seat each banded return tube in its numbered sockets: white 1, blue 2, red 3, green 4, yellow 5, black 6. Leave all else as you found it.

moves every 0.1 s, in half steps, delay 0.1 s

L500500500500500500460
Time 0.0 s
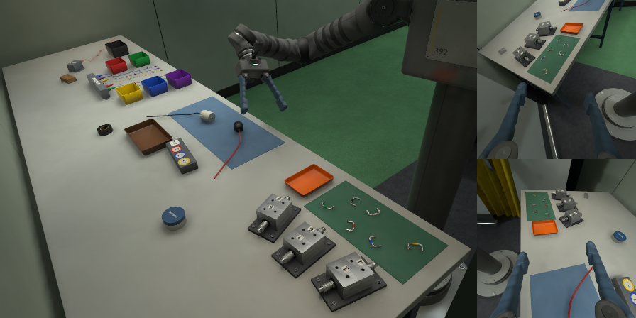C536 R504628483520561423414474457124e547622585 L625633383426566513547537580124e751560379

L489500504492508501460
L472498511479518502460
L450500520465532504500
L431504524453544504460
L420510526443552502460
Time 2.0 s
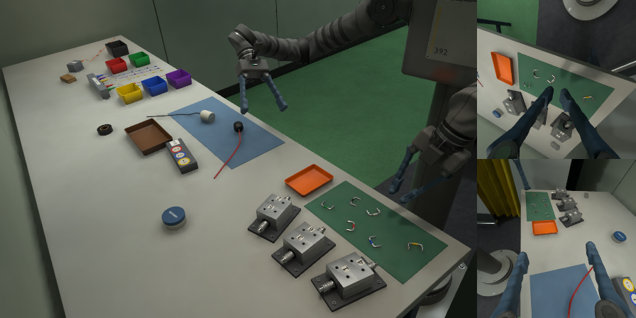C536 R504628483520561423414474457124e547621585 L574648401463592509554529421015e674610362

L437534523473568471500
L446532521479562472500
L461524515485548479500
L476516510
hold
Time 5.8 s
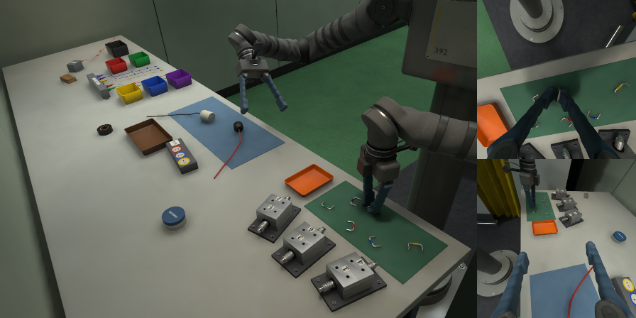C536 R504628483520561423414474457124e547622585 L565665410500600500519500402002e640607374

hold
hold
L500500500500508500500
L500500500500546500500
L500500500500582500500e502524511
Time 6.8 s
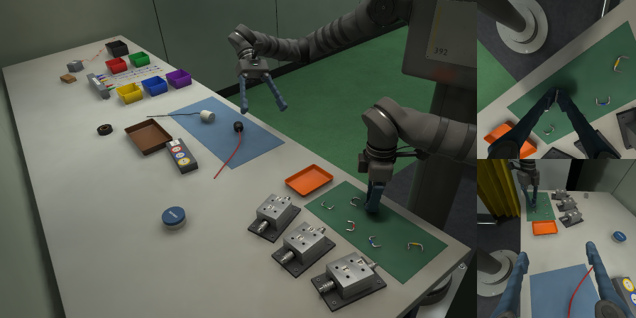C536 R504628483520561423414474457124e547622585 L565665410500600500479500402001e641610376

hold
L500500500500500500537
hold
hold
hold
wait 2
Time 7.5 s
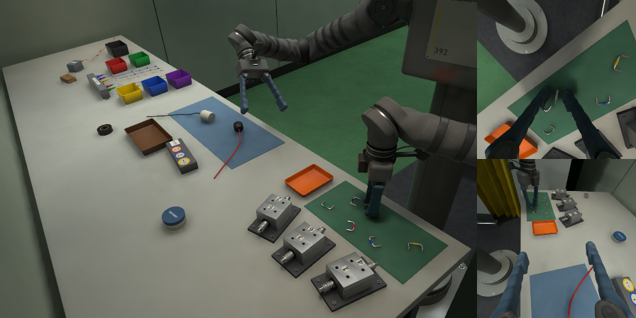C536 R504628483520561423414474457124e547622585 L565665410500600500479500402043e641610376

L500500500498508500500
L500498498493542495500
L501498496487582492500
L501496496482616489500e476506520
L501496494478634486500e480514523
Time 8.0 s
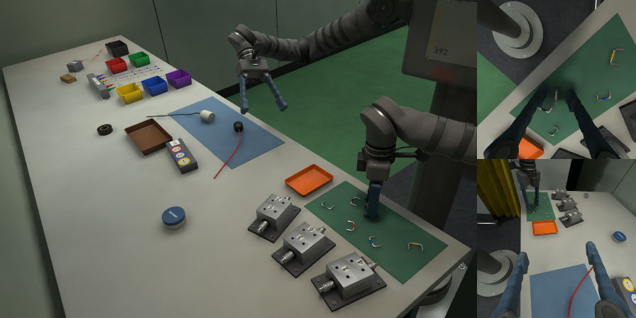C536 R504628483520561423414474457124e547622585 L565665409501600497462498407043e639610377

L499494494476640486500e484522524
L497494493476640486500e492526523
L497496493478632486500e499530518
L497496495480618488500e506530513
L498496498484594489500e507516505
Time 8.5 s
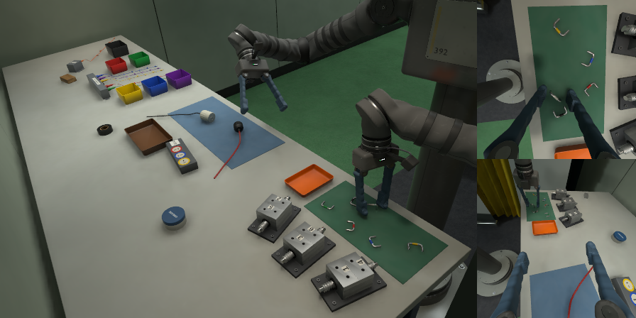C536 R504628483520561423414474457124e547622585 L565664408499598480402496482043e637615381

L498498498489570492500e505502497
L498498498493542495500e503494492
L498500498496522497460e503494494
L500498498498508500460
L500500500500502500460
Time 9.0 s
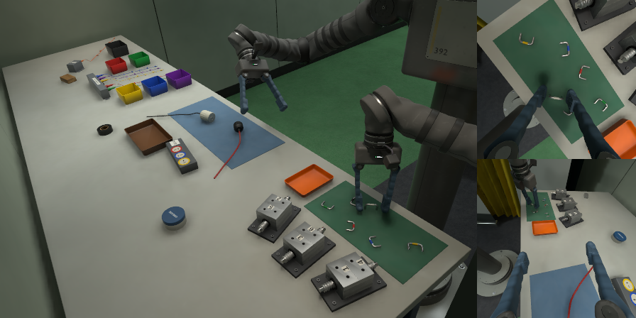C536 R504628483520561423414474457124e547622585 L564663408495597475402500520043e638615381

L500500500
L500500500500500500461
hold
L500500500
hold
hold
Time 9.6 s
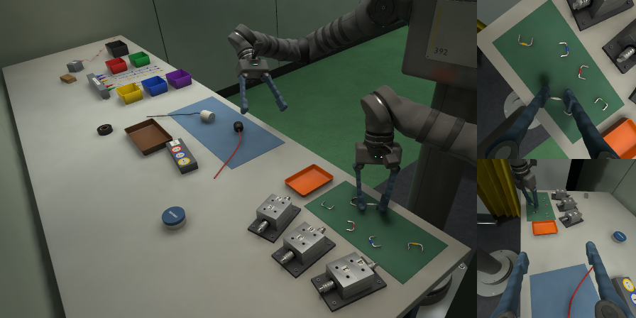C536 R504628483520561423414474457124e547622585 L564663408495597475402500521031e638615381

L497484495500506500500
L492466486502514500500
L481444468502522500500
L473434448502530498500
L459432424502538498500e502484490
L450438406502544498500e501496496
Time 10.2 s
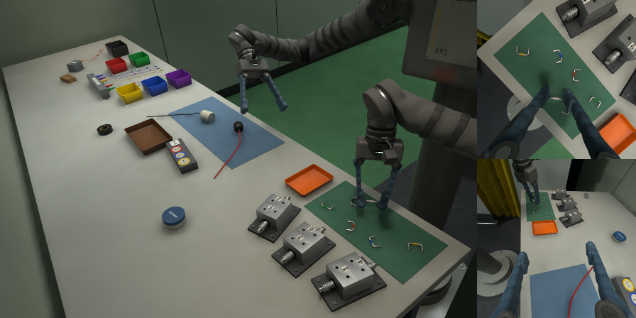C536 R504628483520561423414474457124e547622585 L561655403492597477406500533031e638611378

L442450390500548500500e499508506
L437462383500548502500e494512511
L436474377498548502500
L434484377497548504500
L438492381495546503500
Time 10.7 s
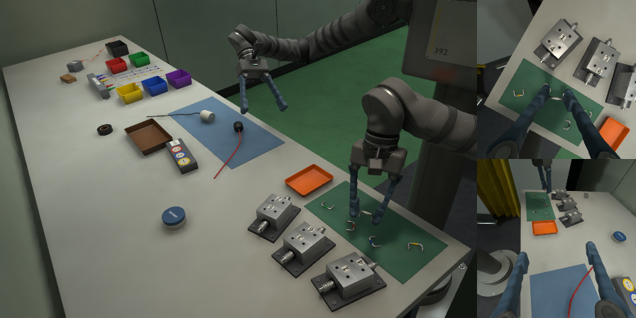C536 R504628483520561423414474457124e547622585 L550646381486597482421500561031e636611380

L442498390495544505500
L451502408495536505500
L462504428495528505500
L475504455495518503500
L486502477
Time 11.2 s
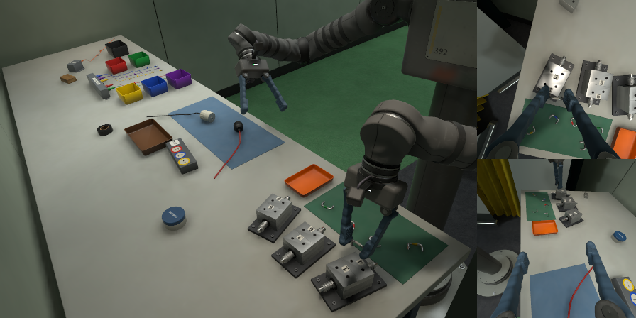C536 R504628483520561423414474457124e547622585 L541646363481597485437500578031e632608381

L494500491
hold
hold
hold
L484502489
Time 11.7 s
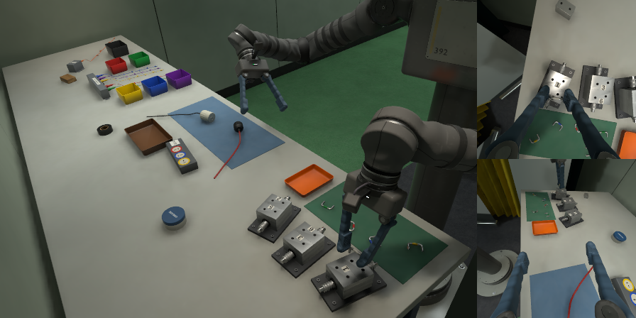C536 R504628483520561423414474457124e547622585 L539646360479597484441501581031e632607381

L467506478
L458512472
L460516475
L471518481500502502500
L482518489
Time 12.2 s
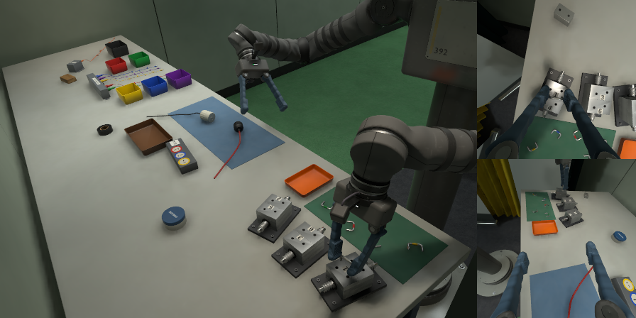C536 R504628483520561423414474457124e547622585 L533649356480597485441500581031e625602385

L491516494
L496514497
L498510498
L500506498
L500504498
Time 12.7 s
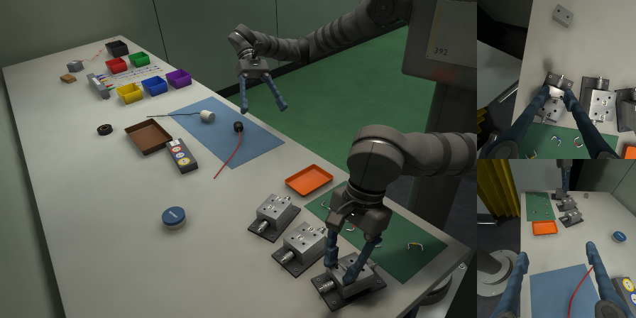C536 R504628483520561423414474457124e547622585 L531651355479597485441500581031e625602386

L502504498
hold
L500506500
hold
hold
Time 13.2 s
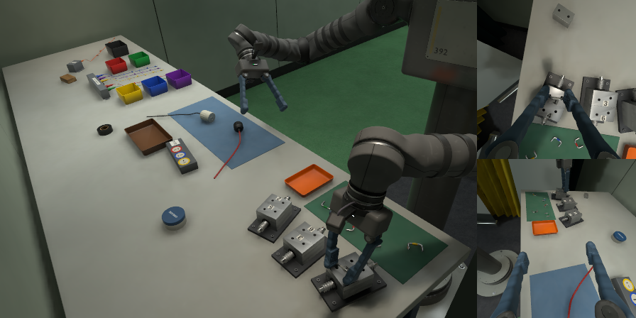C536 R504628483520561423414474457124e547622585 L532652355479597485441500581031e625602386

hold
hold
hold
L500502500500500500511
hold
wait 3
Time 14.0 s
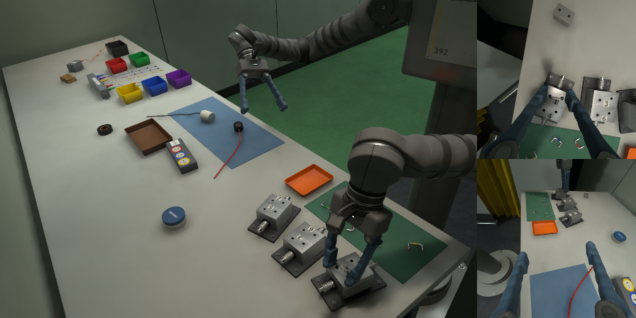C536 R504628483520561423414474457124e547622585 L532652355479597485441500581042e625602386

hold
L500498500
L503480494
L509462485
L517462471
L523476461
L522494467
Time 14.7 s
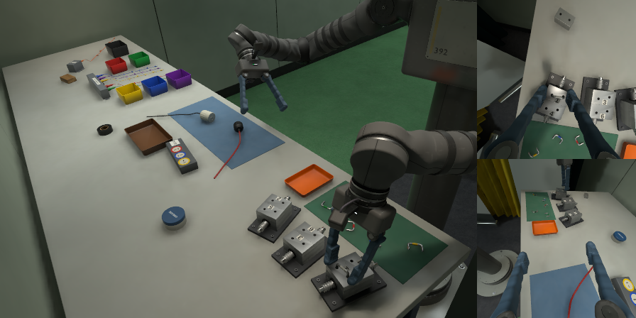C536 R504628483520561423414474457124e547622585 L533648353479597485441500581042e626601385

L514502480
L507510493
L504514499
L500514498
L496512497
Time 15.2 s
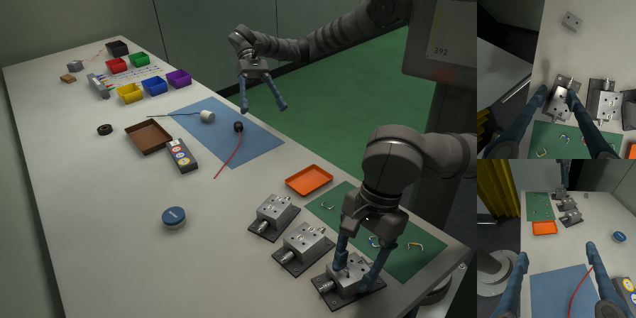C536 R504628483520561423414474457124e547622585 L535648349479597485441500581042e628601383

L496514497
L498514498
hold
L500514498
hold
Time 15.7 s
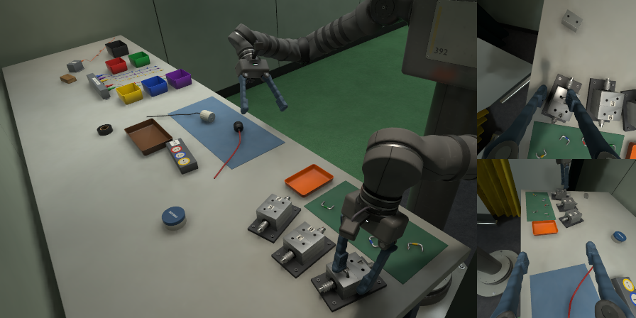C536 R504628483520561423414473457124e547622585 L535649349479597486442499581042e628602383

hold
hold
L502494511496508497472
L503482527495520495500
L507474554491536492500
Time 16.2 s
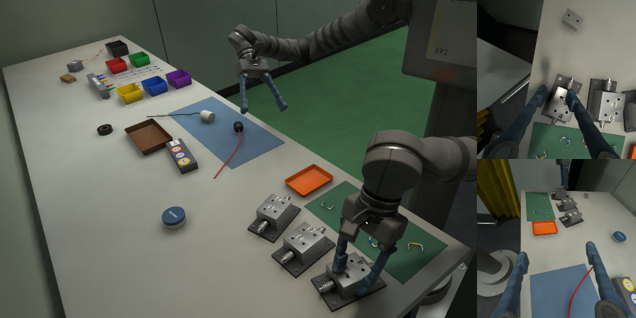C536 R504628483520561423414474457124e547622585 L535650350479597485443500582042e628602383

L508470579492550490500
L513478600490562488500
L514488616492570486500
L517498625493576484500
L518506629495578483500
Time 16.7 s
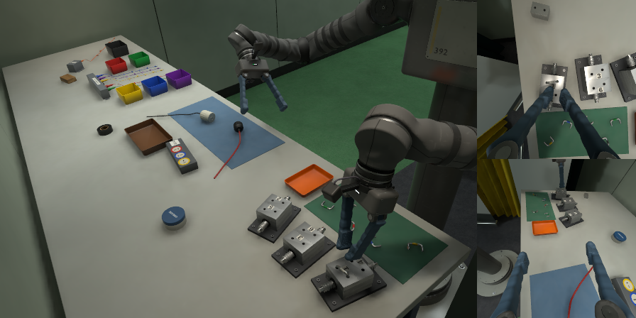C536 R504628483520561423414474457124e547622585 L537645367480597486476509597014e630607383

L517514631497578483500
L517518631501578484500
L517526631503578482500
L516532627505578485500
L516536619507574485500
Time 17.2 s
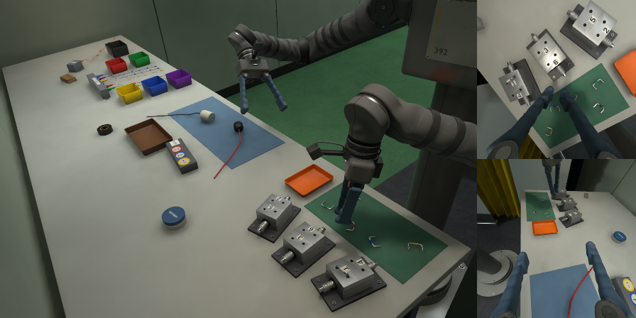C536 R504628483520561423414474457124e547622585 L540648389484598493523511597014e629611386

L515538608506568487500
L513536590508558489500
L510532569507546493500
L507522542505528495500
L502514521e497514516
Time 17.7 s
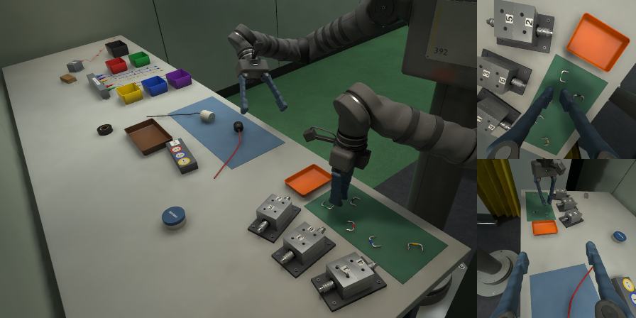C536 R504628483520561423414474457124e547622585 L543655410491600502565504576014e626616392

L501504508502506498500
hold
hold
L500502500500500500500
hold
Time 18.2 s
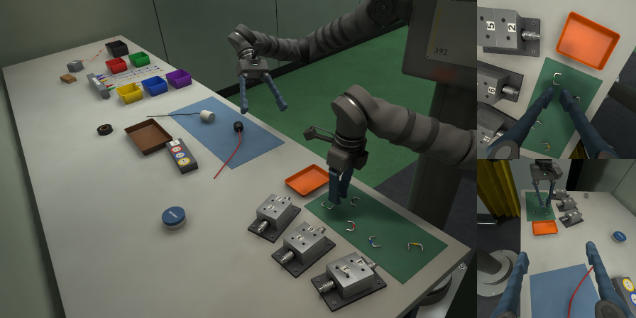C536 R504628483520561423414474457124e547622585 L543656412492600504568502573014e626617394

hold
L477518504502500488500
L456536510504502476500
L451546516505502472500
L467542514
L486534508
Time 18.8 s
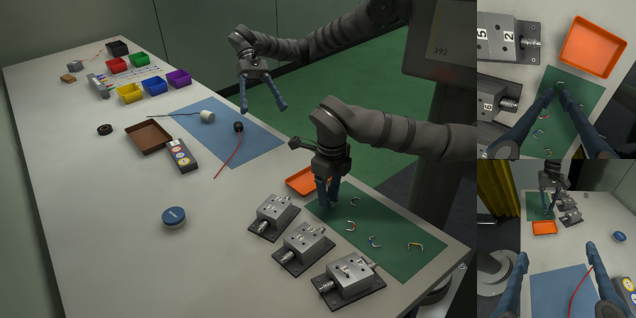C536 R504628483520561423414474457124e547622585 L537661413504600506568493573014e618613401

L497524504
L501516504
L505508509500500500500
L508504510498500502500
L510504512495500503500
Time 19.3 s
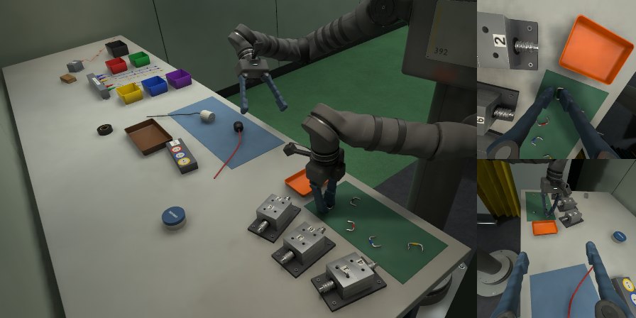C536 R504628483520561423414474457124e547622585 L537665415506600506568492572014e616612405

L512504512493500507500
L510504512490500508500
L510504510490500508496
L508500510
L509498508495500503495
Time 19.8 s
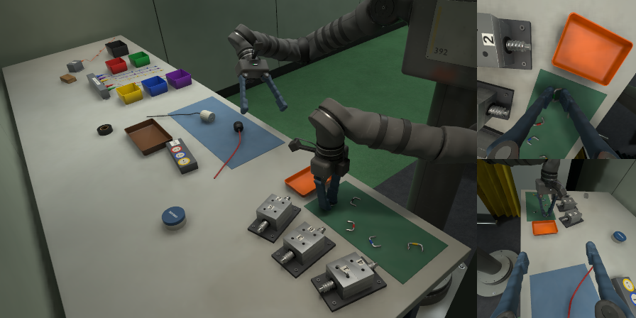C536 R504628483520561423414474457124e547622585 L539665417501600501569499573014e619616403

L507496507
L507496507500500500497
hold
hold
hold
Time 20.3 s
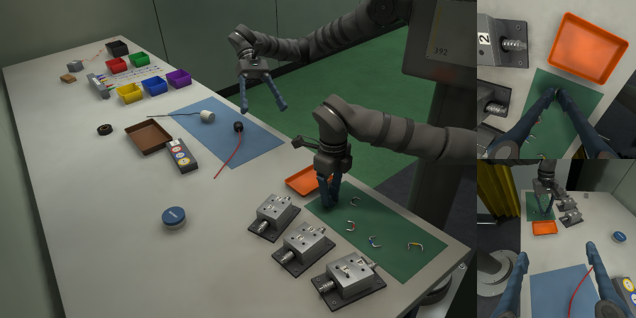C536 R504628483520561423414474457124e547622585 L540665418500600500569500573009e620617402

L500500500500500500490
hold
hold
hold
hold
hold
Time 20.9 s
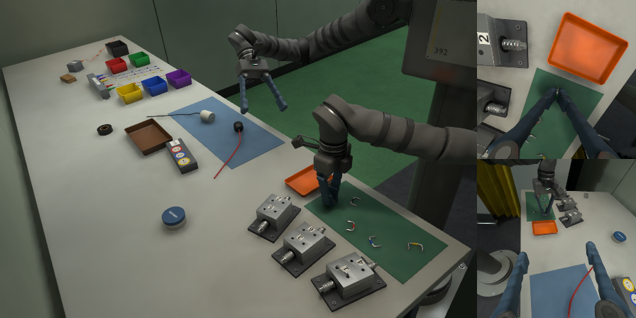C536 R504628483520561423414474457124e547622585 L540665418500600500569500573002e620617402

hold
hold
L500500500500500500537
hold
hold
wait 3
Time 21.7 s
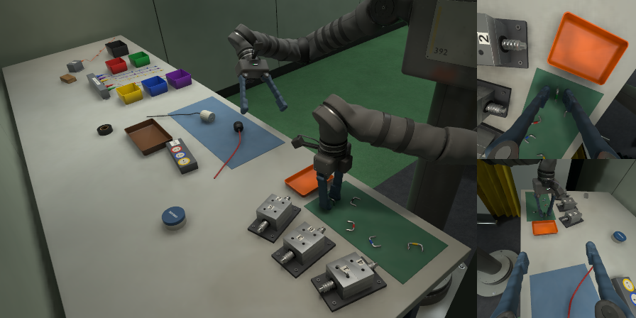C536 R504628483520561423414474457124e547622585 L540665418500600500569500573042e620617402

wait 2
L498500500499478504500
L498498500500438512500
L496498497499398518500
L497496495500372524500e530524479
L494496497499362526500e527524486
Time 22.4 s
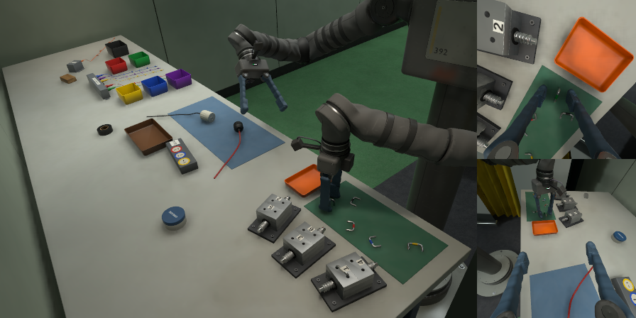C536 R504628483520561423414474457124e547622585 L540665418496600499549503587043e622618400

L495494495499358528500e521524494
L494496497499364526500
L497496495500374524500
L499496496500394520500
L499496496501416516500
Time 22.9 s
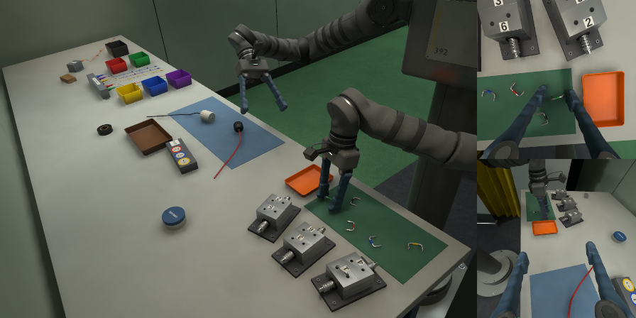C536 R504628483520561423414474457124e547622585 L539664417484598488460504591043e626622399

L498498498500444512500
L498500500499468506500
L500500500500486502460
L500500500500494500460
L500500500500498500460
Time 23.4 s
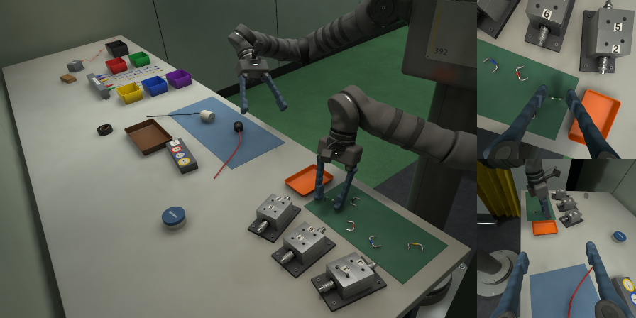C536 R504628483520561423414474457124e547622585 L539663417482597481427500569043e625623400

L500500500
L500500500500500500468
hold
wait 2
L501484494500502500500
L503466484500504500500
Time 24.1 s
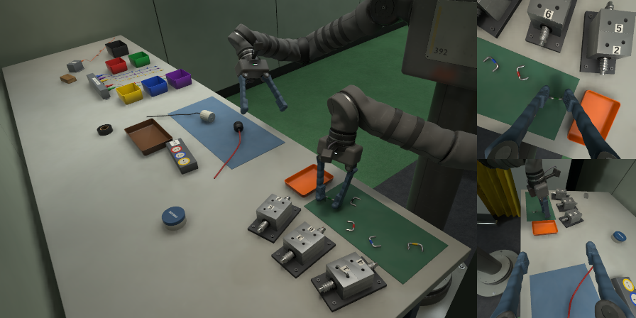C536 R504628483520561423414474457124e547622585 L539663417482597481427500568031e625623400

L506444465500506500500
L508432443500508500500e507470463
L513430415500510498500e517470452
L516438395500512498500
L518450377500512498500
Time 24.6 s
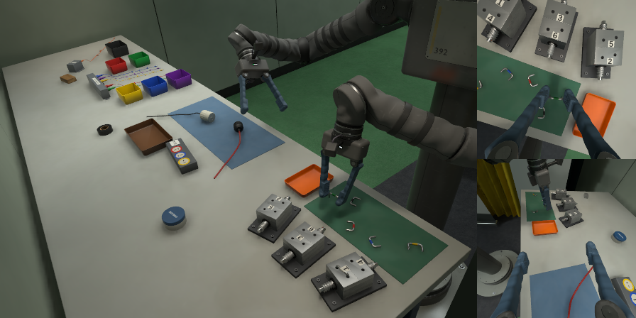C536 R504628483520561423414474457124e547622585 L540654409481597482430500571031e626619394

L519462367500512500500
L520474363500512500500
L522482362500510502500
L521492370498510502500
L519498380498510502500
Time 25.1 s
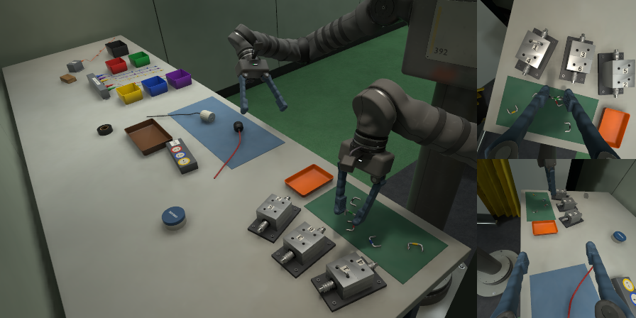C536 R504628483520561423414473457124e547622585 L544646384481597484436500577031e633614384

L516502399498508500500e524498480
L512504421500506500500
L509504449
hold
hold
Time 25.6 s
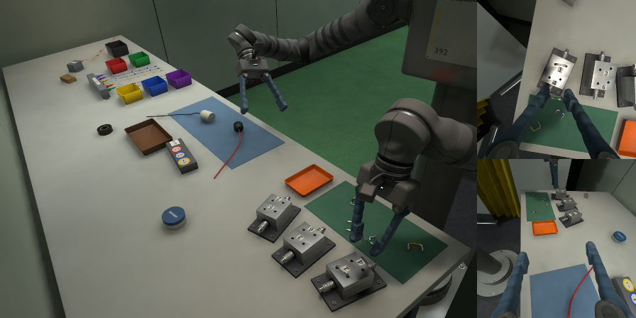C536 R504628483520561423414474457124e547622585 L547646365480597485440500580031e638613379

hold
hold
L484502487
L468506476
L459512470
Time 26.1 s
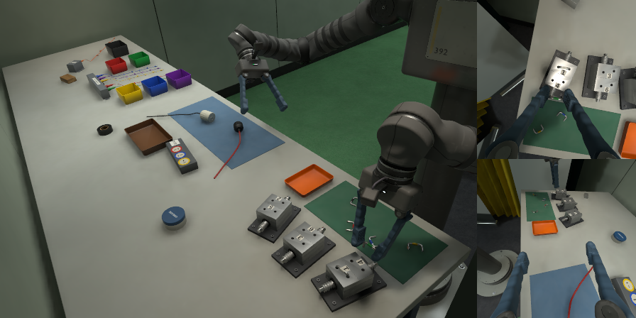C536 R504628483520561423414474457124e547622585 L546647363480597485440500580031e638613379

L462516471
L476516477
L484516485
L491514492
L496514497
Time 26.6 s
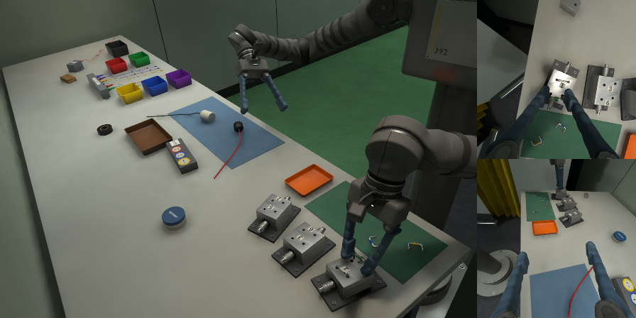C536 R504628483520561423414474457124e547621585 L540650358480597485440500580031e633610382

L498510500
L498508502
hold
L497504504
L500504502
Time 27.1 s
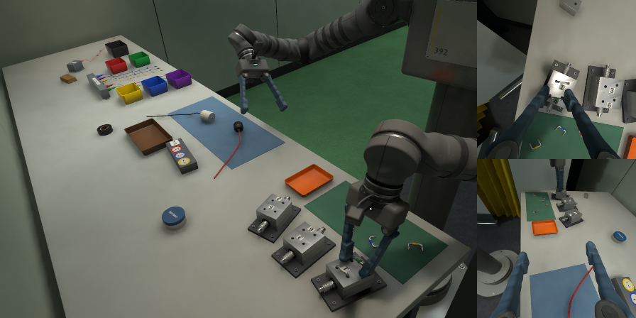C536 R504628483520561423414474457124e547622585 L540651358480597485440500580031e633610382

L500506502
hold
L500504500500500500500
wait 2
L500506500
hold
L500504500
